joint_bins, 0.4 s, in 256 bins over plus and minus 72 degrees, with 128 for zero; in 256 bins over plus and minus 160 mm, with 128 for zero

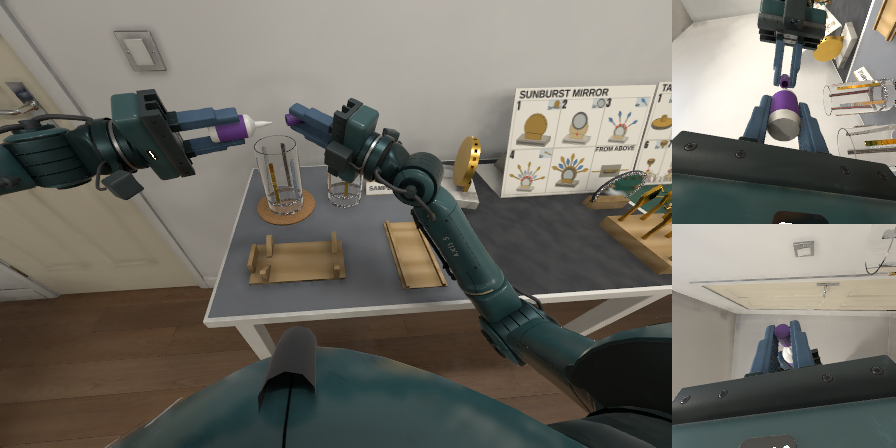R joints 31 20 -26 121 -131 33 77, 500 -7 314, 60 77 22, 26 7 -96, 16. L joints 106 64 -108 113 17 26 147, 475 91 316, 28 -96 0, 33 10 -94, 31. Torso joints 334. Base. Head -8 45. Camera 110 -11 464, 70 -10 -71, -14 -99 0

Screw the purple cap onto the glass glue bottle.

128 128 128 128 128 128 128 0 123 117 134 125 133 120 124 48 128 128 128 128 128 128
